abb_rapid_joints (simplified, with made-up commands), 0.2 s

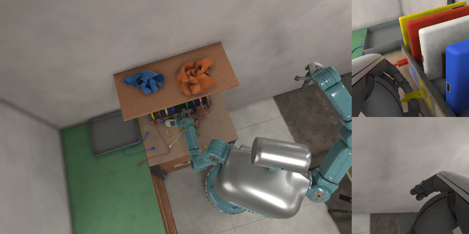R joints 136 6 -80 61 -90 102 -125, 472 -23 654, 0 0 -100, 100 0 0, 96, tips 15 -12 123, 21 106 124, 4 106 125. L joints -12 11 38 97 -29 -70 112, 224 644 26, 35 38 -86, 64 -77 -7, 4, tips 18 -33 106, 18 -59 108, 7 -45 63. Torso joints 406. Base. Camera -202 248 1653, 27 21 -94, 39 -92 -9
T_ROB_R: MoveAbsJ [136.2,6.3,-80.0,61.2,-90.0,102.2,-124.7], v10, fine, tool0;
T_ROB_R: g_MoveTo 96.0;
T_ROB_R: Set_thumb [15.0,-12.0,123.1];
T_ROB_R: Set_index [21.2,105.6,124.3];
T_ROB_R: Set_middle [4.0,106.3,125.3];
T_ROB_L: MoveAbsJ [-11.6,11.1,37.8,97.1,-28.6,-70.4,112.2], v10, fine, tool0;
T_ROB_L: g_MoveTo 3.9;
T_ROB_L: Set_thumb [18.2,-33.0,106.4];
T_ROB_L: Set_index [18.2,-59.2,107.8];
T_ROB_L: Set_middle [6.7,-44.6,63.4];
Set_torso [406.3];
Set_base [0.0,0.0,0.0];

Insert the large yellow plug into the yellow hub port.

T_ROB_R: MoveAbsJ [136.1,6.3,-80.0,61.2,-90.0,102.1,-124.7], v10, fine, tool0;
T_ROB_L: MoveAbsJ [-11.8,12.3,36.8,96.3,-27.9,-70.6,113.3], v30, fine, tool0;
T_ROB_L: g_MoveTo 0.0;
T_ROB_L: Set_thumb [18.7,-37.2,104.5];
T_ROB_L: Set_index [18.7,-55.0,105.9];
T_ROB_L: Set_middle [6.7,-44.6,63.5];
Set_base [0.2,0.2,0.0];
